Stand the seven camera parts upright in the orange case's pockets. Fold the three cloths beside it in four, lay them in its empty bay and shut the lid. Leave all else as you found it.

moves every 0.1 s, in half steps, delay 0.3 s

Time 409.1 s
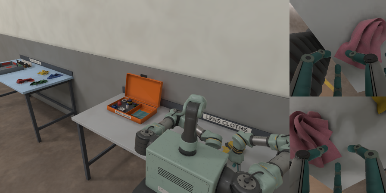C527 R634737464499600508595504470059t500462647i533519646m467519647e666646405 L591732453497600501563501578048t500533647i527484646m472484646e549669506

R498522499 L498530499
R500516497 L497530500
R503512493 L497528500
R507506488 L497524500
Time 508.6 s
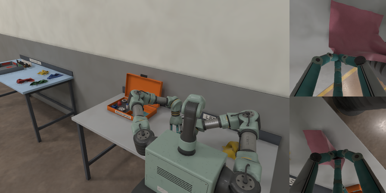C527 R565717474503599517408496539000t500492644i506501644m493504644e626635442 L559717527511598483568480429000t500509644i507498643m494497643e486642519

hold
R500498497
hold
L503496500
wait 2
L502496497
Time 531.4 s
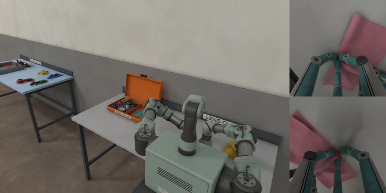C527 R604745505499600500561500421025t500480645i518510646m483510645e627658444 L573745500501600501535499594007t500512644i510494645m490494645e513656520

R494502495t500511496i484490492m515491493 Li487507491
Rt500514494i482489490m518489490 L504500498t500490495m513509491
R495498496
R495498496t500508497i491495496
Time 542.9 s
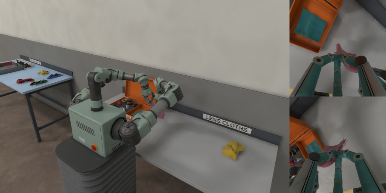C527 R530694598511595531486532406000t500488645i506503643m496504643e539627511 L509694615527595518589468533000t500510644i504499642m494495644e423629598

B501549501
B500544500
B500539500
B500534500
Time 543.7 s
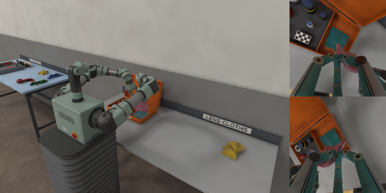C527 R500693621511595531487532406000t500488645i506503643m496504643e509627534 L479694639527595518589468533000t500510644i504499642m494495643e393629621

B500506500
hold
hold
hold
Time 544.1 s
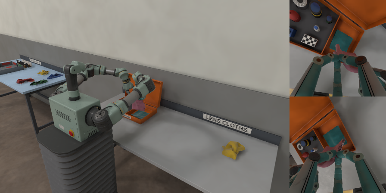C527 R496694625511595531487532406000t500488645i506503643m496504643e505627538 L474694642527595518589468533000t500510644i504499642m494495643e389629625

hold
hold
hold
hold
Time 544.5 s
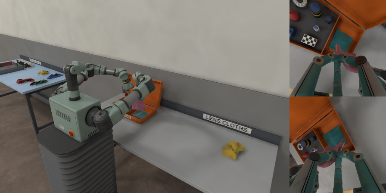C527 R496694625510595531486532406000t500488645i506503643m496504643e504627538 L475694642527595518589468533000t500510644i504499642m494495643e388629625

R500498497
R506500502501500498500 L505500504501500498500
R513504513505500497500 L511504512505500497500
R525512530509500492500 L523512529511500493500
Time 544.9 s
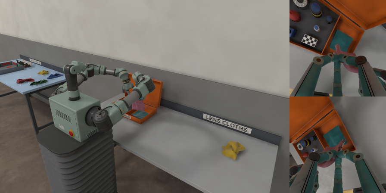C527 R496694625511595531487532406000t500488645i506503643m496504643e504627538 L474694642527595518589468533000t500510644i504499642m494495643e388629625

R536518544513500490500 L535518543513500490500
R546522555516500487500 L543524558516500487500
R549526560517500485500 L550526563518500487500
R550528563518500484500 L551528564520500485500
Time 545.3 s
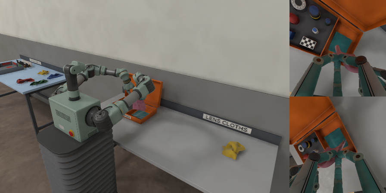C527 R499695629513593534488536407000t500488645i506503643m496504643e504629540 L478696646530593521588465532000t500510644i504499642m494495643e390632625

R550530563520500485500 L550528563520500485500
R544532553518500487500 L542530554518500487500
R535534543516500487500 L533534545516498487500
R528536530513500490500 L525536533513498490500
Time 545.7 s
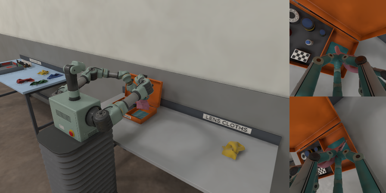C527 R507700639520588542491545411000t500488645i506503643m496504643e501636544 L486700656536588530585456528000t500510644i504499642m494495643e395638624

R518538522509500492500 L518540522509500492500
R513542513508500493500 L512540514508500493500
R508544506507500495500 L507544508507500495500
R500544497 L498542499504500498500
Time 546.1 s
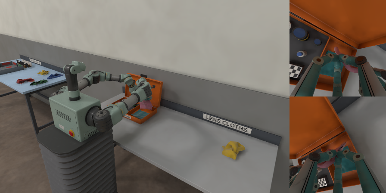C527 R512705645524584548493551414000t500488645i506503643m496504643e500641547 L491705663540584536582449526000t500510644i504499642m494495644e398643624

R493540487501500498500 L490542490
R485536478499500502500 L483536479498500503500
R480532471495502503500 L476532473496500505500
R475528467493502505500 L474528469493500505500
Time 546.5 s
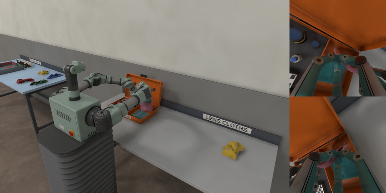C527 R514712647526582550494553416000t500488645i506503643m496504643e500647548 L492712664542582538581447524000t500510644i504499642m494495644e400648623

R473526466493500505500 L473526466493500505500
R473526466492500507500 L475526467493500505500
R476528466492500507500 L475526467492500507500
R478528467492500507500 L475526470492500507500
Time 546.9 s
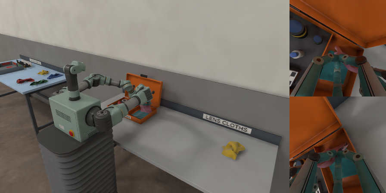C527 R510718643525584548493551414000t500488645i506503643m496504643e502648546 L488718660540584536583450525000t500510644i504499642m494495643e397650625

R478528470491500505500 L475528470491500508500
R478528470491500505500 L475528470491500508500
R478528470491500505500 L475528470492500507500
R477528468491500508500 L477526468492500507500
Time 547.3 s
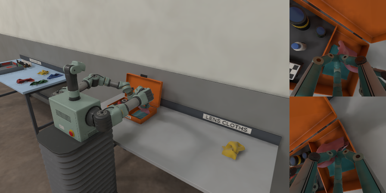C527 R507722638523586545492548412000t500488645i506503643m496504643e503649545 L485722656538586533584453527000t500509644i504499642m494495644e395651626

R477526468491500508500 L477526468492500507500
R477524468492500507500 L477524471492498507500
R478522470493500505500 L477522471492498507500
R480520471493500505500 L478520473492500507500
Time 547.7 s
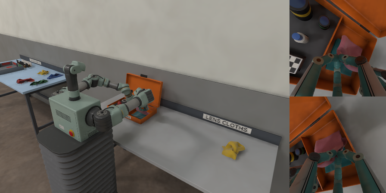C527 R503728633519590540490542410000t500488645i506503643m496504643e504650544 L481728651534589529586458529000t500509644i504499642m494495644e394652627

R478518473493500505500 L478518473493500505500
R478514473493500505500 L478516473495500506500
R478514473493500505500 L478514473495500506500
R480512474493500505500 L480510474495500506500
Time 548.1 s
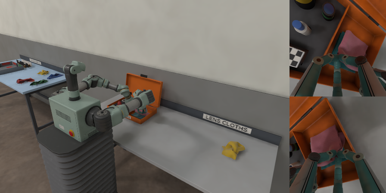C527 R500732629517592537489539408000t500488645i506503643m496504643e505651543 L478732647531592525587462531000t500509644i504499642m494495643e393654627

R483510476 L482508478495500503500
R488506483496500502500 L485504483
L490502490
L495500493499500502500
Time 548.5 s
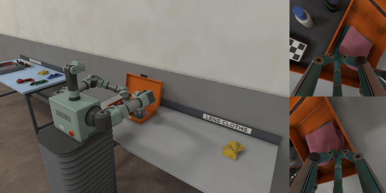C527 R497734625514593533488535407000t500488645i506503643m496504643e506652543 L475734643528593522588465532000t500509644i504499642m494495643e392654628

L498498496
R498496496
hold
R498496496
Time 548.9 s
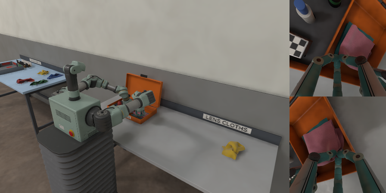C527 R496735624514594532488534407000t500488645i506503643m496504643e506652542 L474735642528594521588466533000t500509644i504499642m495495643e391654628

R495496493499502502500 L495496496499502502500
R491496493498504503500 L494496495498502503500
R488496490495504506500 L489496494495504503500
R483496489492504507500 L486496492493504505500
R480496487492506507500 L485496490492506507500
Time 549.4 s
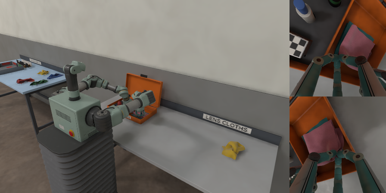C527 R496735624514594532487534407000t500488645i506503643m496504643e506652542 L474735642527594521589467533000t500509644i504499642m495495643e391654628

R478496485492506507500 L485496490492506507500
R481496485492506507500 L485496490492506507500
R484496488492504507500 L486496492492504507500
hold
